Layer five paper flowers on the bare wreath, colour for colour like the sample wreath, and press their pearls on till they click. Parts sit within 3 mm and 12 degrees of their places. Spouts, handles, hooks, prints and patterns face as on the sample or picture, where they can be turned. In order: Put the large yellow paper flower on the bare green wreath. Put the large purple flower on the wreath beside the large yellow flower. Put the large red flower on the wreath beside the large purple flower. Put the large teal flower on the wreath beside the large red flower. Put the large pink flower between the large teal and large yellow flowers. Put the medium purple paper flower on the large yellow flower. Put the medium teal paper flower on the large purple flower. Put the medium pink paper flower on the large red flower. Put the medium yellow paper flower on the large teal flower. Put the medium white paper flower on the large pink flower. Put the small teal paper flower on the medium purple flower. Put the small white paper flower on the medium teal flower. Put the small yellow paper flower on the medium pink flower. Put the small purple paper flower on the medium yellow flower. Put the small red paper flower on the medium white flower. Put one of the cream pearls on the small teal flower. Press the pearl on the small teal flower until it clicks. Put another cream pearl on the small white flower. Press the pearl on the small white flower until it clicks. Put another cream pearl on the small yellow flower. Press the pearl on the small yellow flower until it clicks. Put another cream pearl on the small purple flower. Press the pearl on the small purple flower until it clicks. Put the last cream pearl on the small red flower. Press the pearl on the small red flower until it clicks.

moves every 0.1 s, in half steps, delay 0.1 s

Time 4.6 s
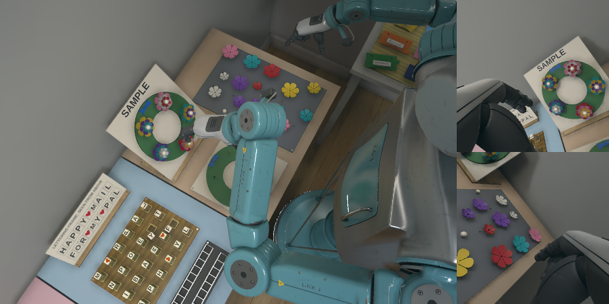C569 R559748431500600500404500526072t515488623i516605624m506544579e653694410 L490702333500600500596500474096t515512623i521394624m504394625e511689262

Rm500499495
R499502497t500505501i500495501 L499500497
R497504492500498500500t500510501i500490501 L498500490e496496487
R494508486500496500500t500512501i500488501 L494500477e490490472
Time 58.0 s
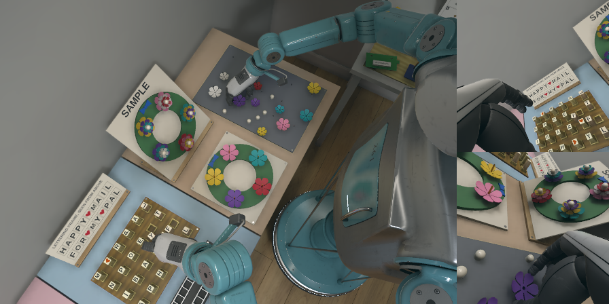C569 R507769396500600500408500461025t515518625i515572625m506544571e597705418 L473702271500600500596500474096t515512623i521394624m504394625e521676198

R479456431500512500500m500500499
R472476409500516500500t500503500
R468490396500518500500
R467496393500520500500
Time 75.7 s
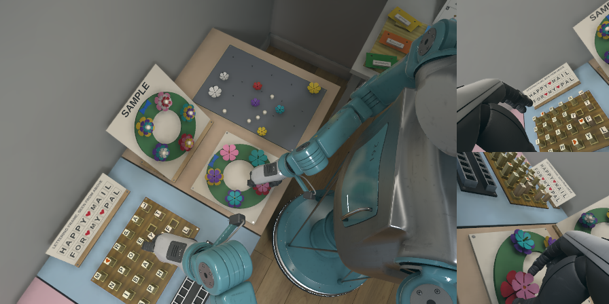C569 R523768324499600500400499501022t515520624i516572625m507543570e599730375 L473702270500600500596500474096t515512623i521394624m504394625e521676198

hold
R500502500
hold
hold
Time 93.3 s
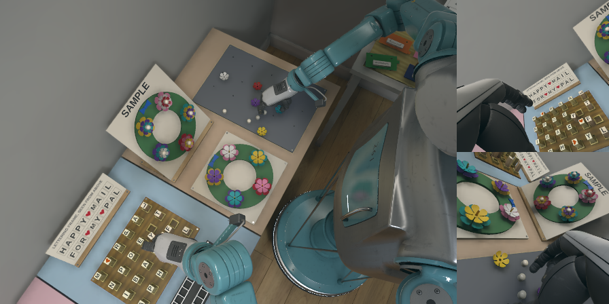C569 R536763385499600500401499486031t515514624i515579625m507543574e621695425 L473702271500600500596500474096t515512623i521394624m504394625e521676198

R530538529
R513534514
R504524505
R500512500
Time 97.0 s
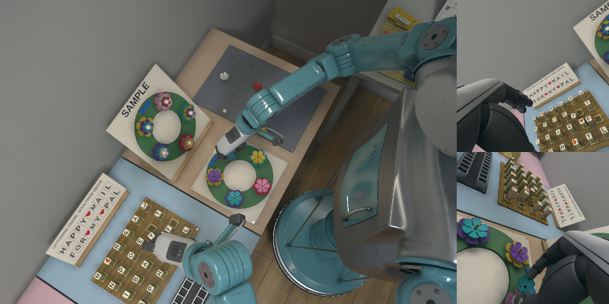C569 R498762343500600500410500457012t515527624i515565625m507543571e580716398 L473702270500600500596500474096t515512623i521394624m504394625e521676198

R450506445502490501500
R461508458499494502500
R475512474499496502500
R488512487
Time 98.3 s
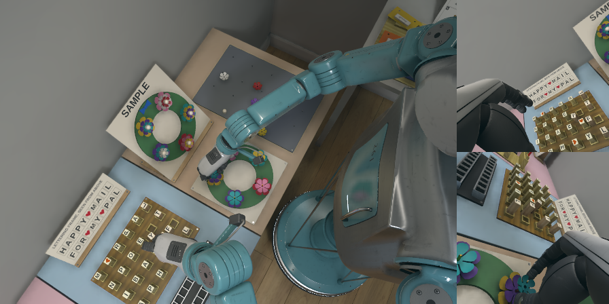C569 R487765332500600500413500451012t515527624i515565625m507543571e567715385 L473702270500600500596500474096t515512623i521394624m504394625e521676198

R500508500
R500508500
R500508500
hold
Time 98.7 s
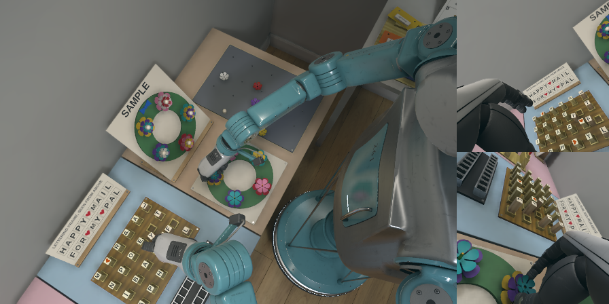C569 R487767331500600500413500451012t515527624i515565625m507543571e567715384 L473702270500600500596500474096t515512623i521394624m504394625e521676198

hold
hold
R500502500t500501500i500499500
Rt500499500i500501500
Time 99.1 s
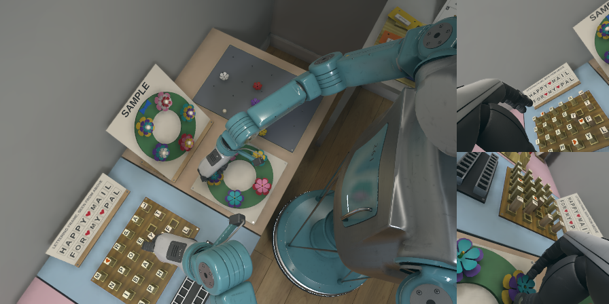C569 R487767331500600500413500451012t515527624i515565625m507543571e567715384 L473702270500600500596500474096t515512623i521394624m504394625e521676198

R500504500
Rt500498500i500502500
R500500500t500498500i500502500
R502494501t500497500i500503500
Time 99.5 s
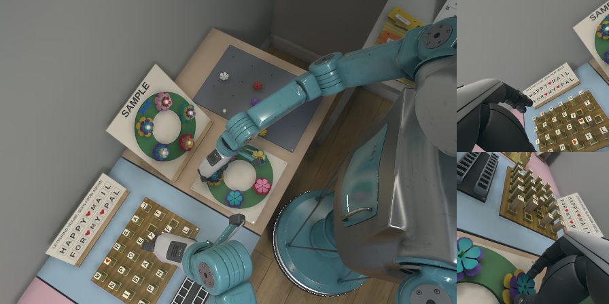C569 R487768332500600500413500451014t515525624i515566625m507543571e567715384 L473702270500600500596500474096t515512623i521394624m504394625e521676198

R503484504t500496500i500505500m500500501
R505476512500502500500m500500502
R515474537500508500500i500503500e517492538
R527476566498516499500m500500502
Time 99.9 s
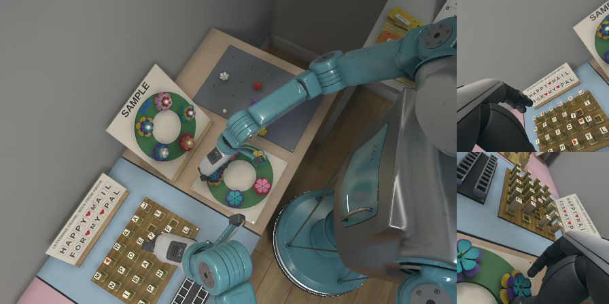C569 R487765333500600500413500451020t515522624i515571625m507543572e567715386 L473702270500600500596500474096t515512623i521394624m504394625e521676198

R536484588498522499500
R537492600500524500500
R534500605501524498500
R531502606501524498500
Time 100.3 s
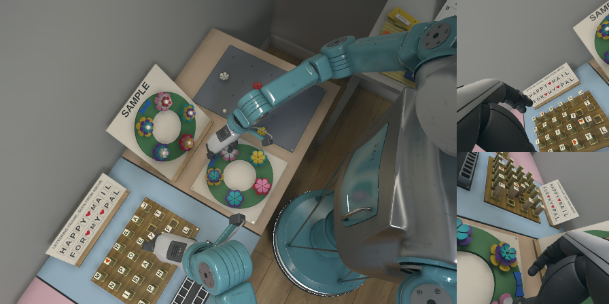C569 R495761352500600500406500466021t515521624i515572625m507543574e580714401 L473702271500600500596500474096t515512623i521394624m504394625e521676198

R526500608500524500500
R520500607500524500500
R514500608500524500500
R509500610500524500500
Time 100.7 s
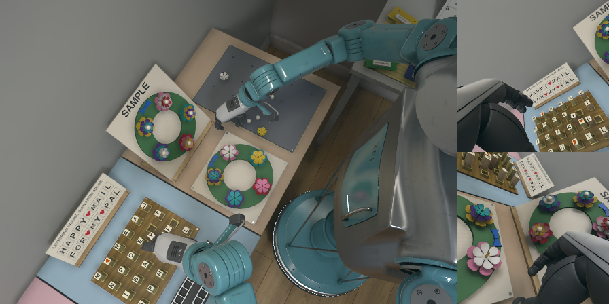C569 R500762372500600500402500481021t515521624i515572625m507543574e589711409 L473702270500600500596500474096t515512623i521394624m504394625e521676198

R502502611501524498500
R495502610501526498500
R489500609500526500500
R483502608502524501500
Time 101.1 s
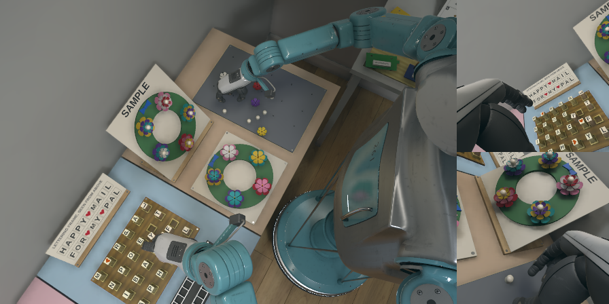C569 R500762398500600500400500501021t515521624i515572625m507543574e594706416 L473702270500600500596500474096t515512623i521394624m504394625e521676198

R478508601502522501500
R476518587500520500500
R480530562500514500500
R487538538502510501500
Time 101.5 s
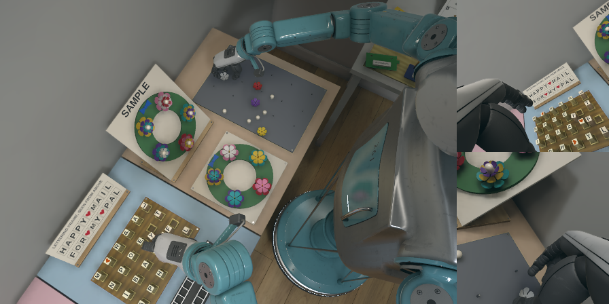C569 R496763416500600499401500515021t515521624i515572625m507543574e592705417 L473702270500600500596500474096t515512623i521394624m504394625e521676198

R494534520
R499524506
R500512500
hold
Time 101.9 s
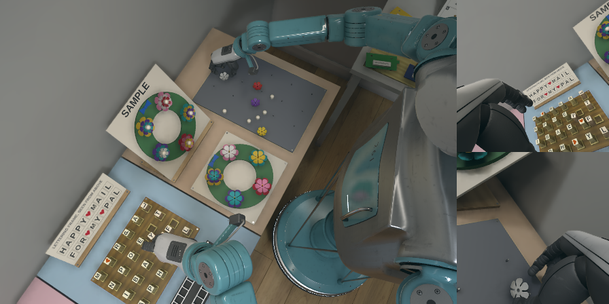C569 R495770422500600500402500520021t515521624i515572625m507543574e589706414 L473702270500600500596500474096t515512623i521394624m504394625e521676198

hold
R500512500500502500500t500503500i499498500
R500522500t500505500i499496500
R500518500500502500500i500496500
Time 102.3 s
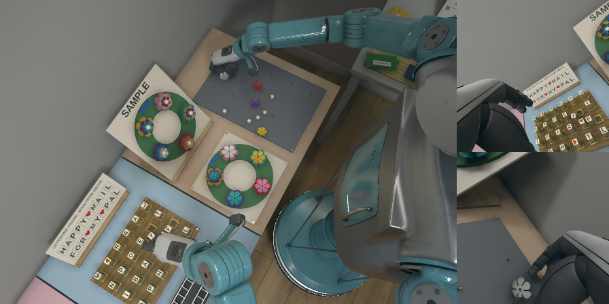C569 R495772421500600500402500520019t515523624i515571625m507543574e588707413 L473702270500600500596500474096t515512623i521394624m504394625e521676198

Rt500504500i500496500
Rt500503500i500496500
R500500500t500503500i500496500
Rt500501500i500498500
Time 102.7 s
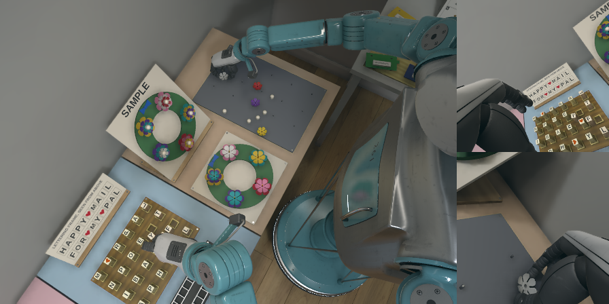C569 R495774422500600500402500521013t515527624i515567625m507543574e588707413 L473702270500600500596500474096t515512623i521394624m504394625e521676198

R500498500m500500499
R500488500t500503499i501497499m500500498
R502472496m500500497
R505452478500496500500e512484520
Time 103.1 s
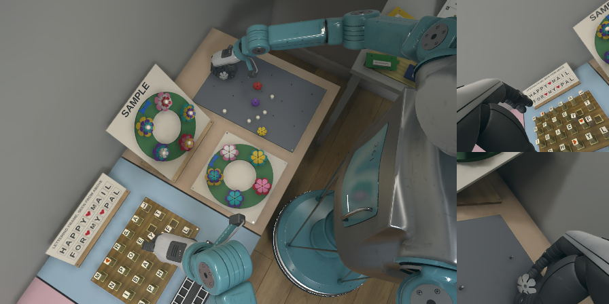C569 R495771421500600500402500521013t515527624i515566625m507543572e589707414 L473702270500600500596500474096t515512623i521394624m504394625e521676198

R508444454500492500500
R511454425498484499500
R514476402498480499500
R515490391500478500500
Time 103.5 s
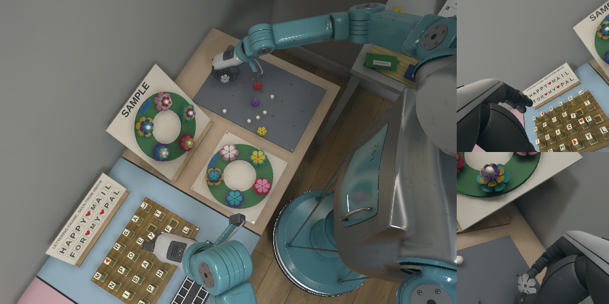C569 R496762410500600500401500513012t515527624i516566625m507543571e592705416 L473702270500600500596500474096t515512623i521394624m504394625e521676198

R515498387500478500500
R514500386500478500500
R512500385498478499500
R509500386498478499500
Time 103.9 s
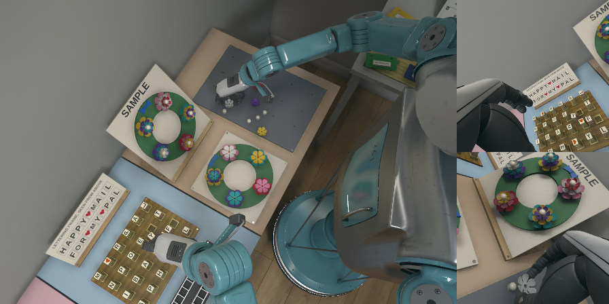C569 R499762386499600500400499497012t515528624i516566625m507543571e592709413 L473702270500600500596500474096t515512623i521394624m504394625e521676198

R508500387500478500500
R508500387500476500500
R506498386500476500500
R506500386500478500500e466518458
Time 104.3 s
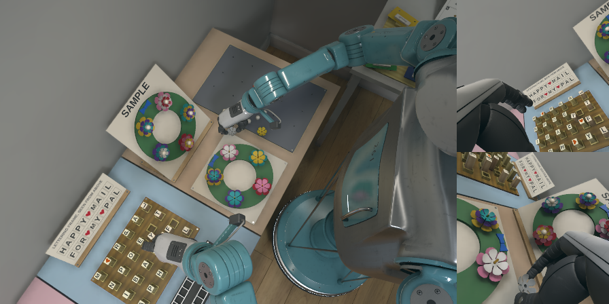C569 R501762362500600500402500481012t515528624i516566625m507543571e588714405 L473702270500600500596500474096t515512623i521394624m504394625e521676198

R505500386498478499500
R504500387498478499500
R504500387500478500500
R504502392500478500500
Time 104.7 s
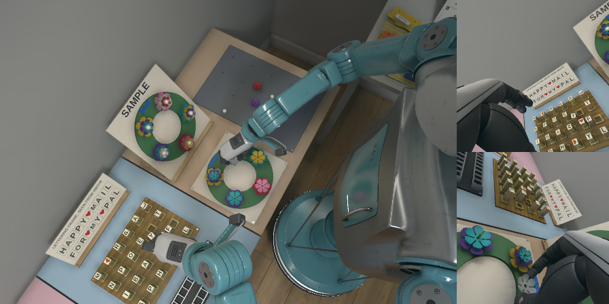C569 R502762335500600500407500463012t515528624i516566625m507543571e579719392 L473702270500600500596500474096t515512623i521394624m504394625e521676198

R500502399500480500500
R499504419500484500500
R499508436500488500500
R499512462500492500500
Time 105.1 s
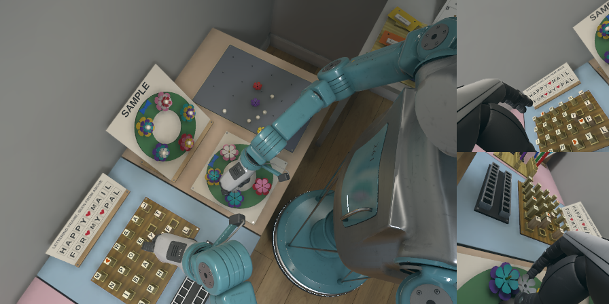C569 R502762318500600500412500453012t515528624i516566625m507543571e574720383 L473702270500600500596500474096t515512623i521394624m504394625e521676198

R499512479t501502500
R501510494
R501504498
hold
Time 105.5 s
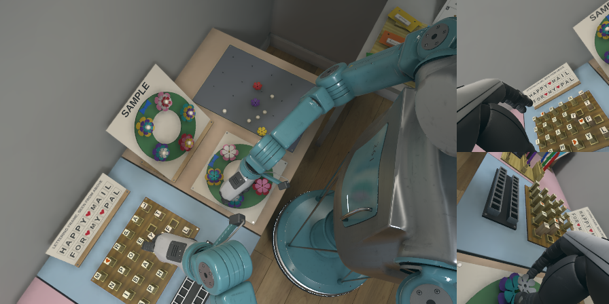C569 R502765314500600501413500451011t516528624i516566625m507543571e573721379 L473702271500600500596500474096t515512623i521394624m504394625e521676198

hold
R501502503
R501504503
R502506501
R500508500
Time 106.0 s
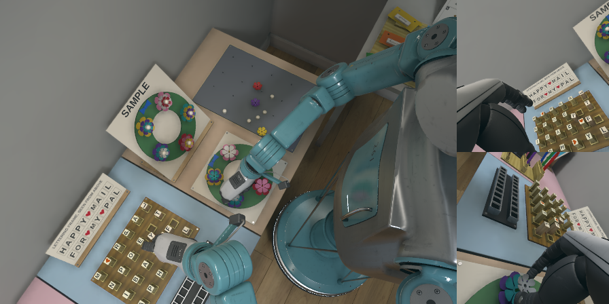C569 R502765315500600501413500451011t516528624i516566625m507543571e573721379 L473702270500600500596500474096t515512623i521394624m504394625e521676198

R500508500
R500508500
R500508500
R500508500
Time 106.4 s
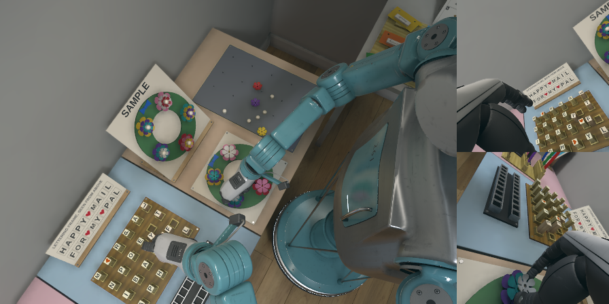C569 R502767315500600501413500451011t516528624i516566625m507543571e573721379 L473702270500600500596500474096t515512623i521394624m504394625e521676198

hold
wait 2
Rt500501500i500499500
R500502500t500499500i500500501
Ri500501500
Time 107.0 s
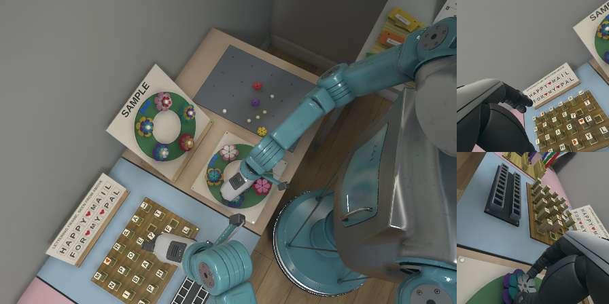C569 R502768315500600501413500451011t516528624i516566625m507543571e573721379 L473702270500600500596500474096t515512623i521394624m504394625e521676198

R500502500t500498500i500502500
Rt500498500i500502499
R500496500t500497500i500503500
R503486504t500495500i500504500m500500502
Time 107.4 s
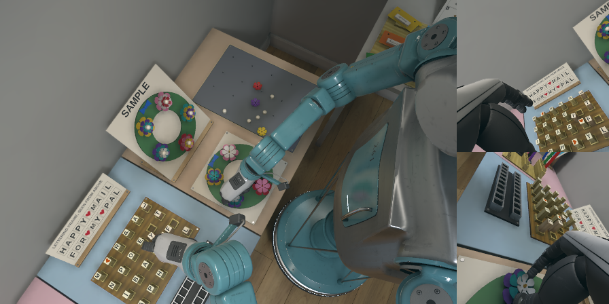C569 R502768315500600501413500451015t516526624i516568625m507543570e574721379 L473702270500600500596500474096t515512623i521394624m504394625e521676198

R504476513m500500503
R516472540500498500500
R526474567i500501500
R538484589498498499500m499500501e542484584
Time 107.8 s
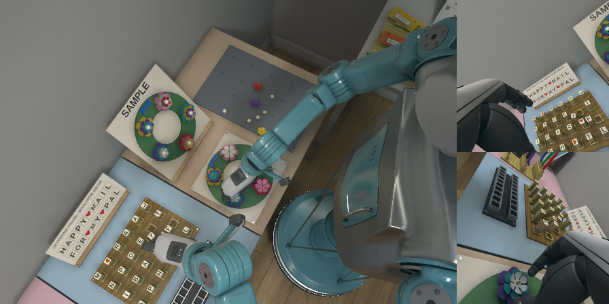C569 R503764318500600500413500451021t515522624i516572625m507543573e575721383 L473702270500600500596500474096t515512623i521394624m504394625e521676198

R541494600e550476591
R541500604500498500500
R542500602500498500500
R544502603
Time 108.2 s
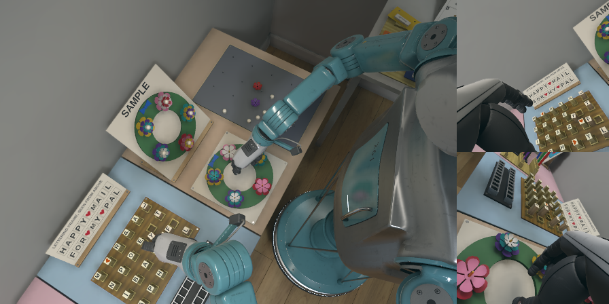C569 R512762338500600500414500450021t515521624i516572625m506543574e585716401 L473702271500600500596500474096t515512623i521394624m504394625e521676198

R542502602501498498500
R538508596
R534518587500498500500
R525530565
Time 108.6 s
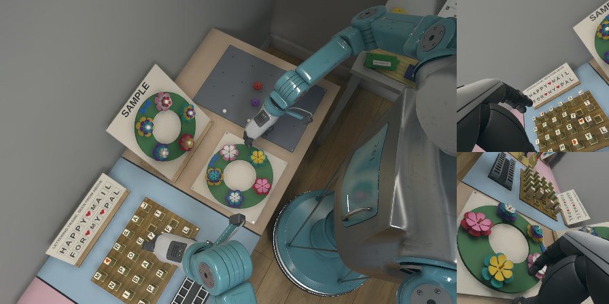C569 R521762360500600500414500448021t515521624i516572625m506543574e598707416 L473702271500600500596500474096t515512623i521394624m504394625e521676198

R517540542
R508536520
R502526505
R501512498
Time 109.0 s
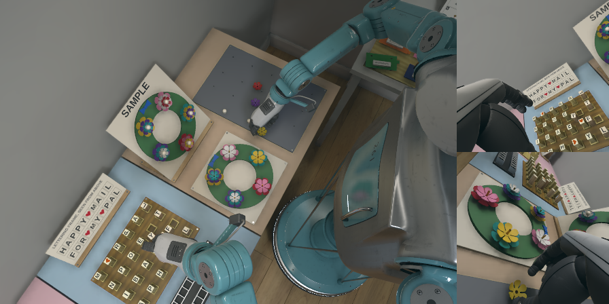C569 R525770370500600500415500448021t515521624i516572625m506543574e604703420 L473702270500600500596500474096t515512623i521394624m504394625e521676198

hold
hold
hold
R497512501t500505500i500496500
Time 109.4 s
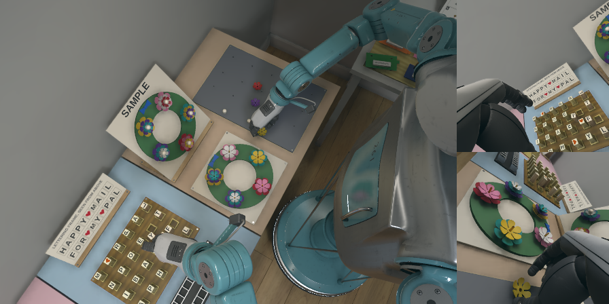C569 R525771369500600500415500448021t515521624i516572625m506543574e604704420 L473702270500600500596500474096t515512623i521394624m504394625e521676198

R497522501500498500500
R500518500i499496500
Rt499504500i499496500
Ri500496500
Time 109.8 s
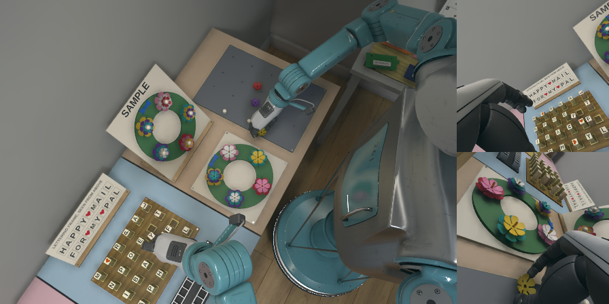C569 R525774369500600500415500447015t516526624i515569625m506543574e603705419 L473702270500600500596500474096t515512623i521394624m504394625e521676198

R500500500t500504500i500495500
Rt500501499i500497499m500500499
R500498500t501501499i500498499m500500498
R500488500
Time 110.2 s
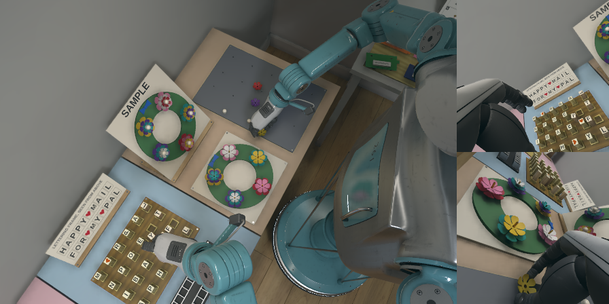C569 R525774369500600500415500447013t515527624i515566625m506543573e603705419 L473702270500600500596500474096t515512623i521394624m504394625e521676198

R500474496t501503500m500500498
R499454479
R499444459500502500500
R497454427
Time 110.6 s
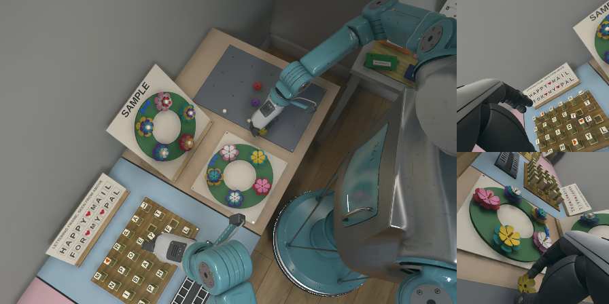C569 R525767367500600500415500447012t516527624i515567625m506543571e603704420 L473702271500600500596500474096t515512623i521394624m504394625e521676198

R496472403501502498500
R496488390501502498500
R497496388500504500500
R498500394
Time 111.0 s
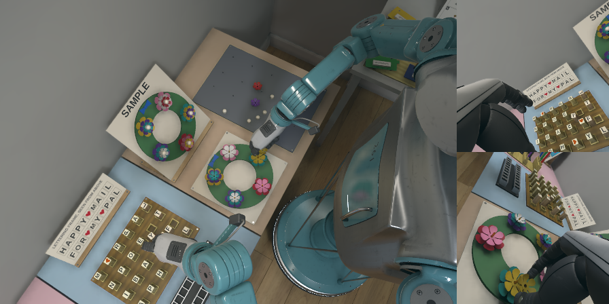C569 R524762346500600500414500449012t516528624i515567625m506543571e597712411 L473702270500600500596500474096t515512623i521394624m504394625e521676198

R497502404500502500500
R498506420500502500500
R498510438
R499512462
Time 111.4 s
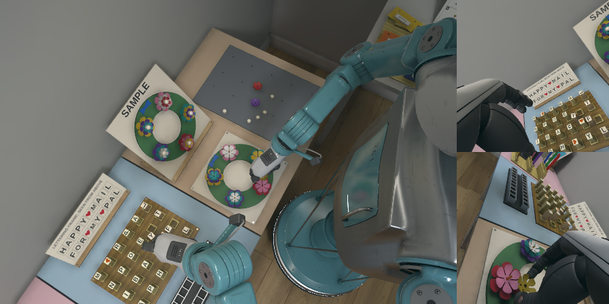C569 R523762328500600500413501450012t516528624i515567625m506543571e591721396 L473702270500600500596500474096t515512623i521394624m504394625e521676198

R501514480t499501500i500498500m500500499
R499510493
hold
Rt500503499i500497499
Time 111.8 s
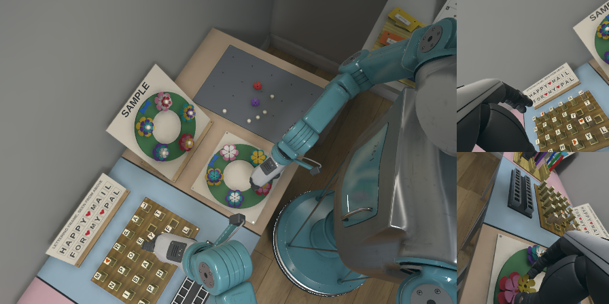C569 R523765324500600500413500450012t515528624i515566625m506543570e590723391 L473702271500600500596500474096t515512623i521394624m504394625e521676198

hold
Ri500498500
hold
R502502501
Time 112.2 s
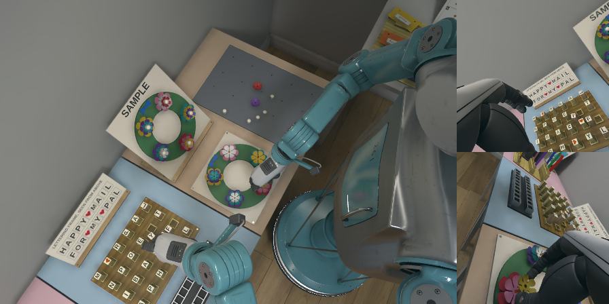C569 R523765324500600500413500450011t515528624i515566625m506543570e590723391 L473702270500600500596500474096t515512623i521394624m504394625e521676198

R502506501i500497499
R502508501
R500508500
R500508500
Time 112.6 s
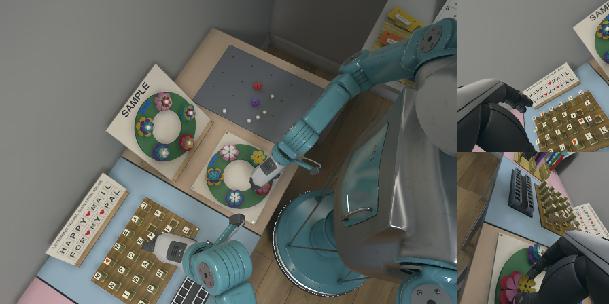C569 R523766324500600500413500450011t515528624i515565625m506543570e591724391 L473702270500600500596500474096t515512623i521394624m504394625e521676198

R500508500
R500508500
R500506500
hold
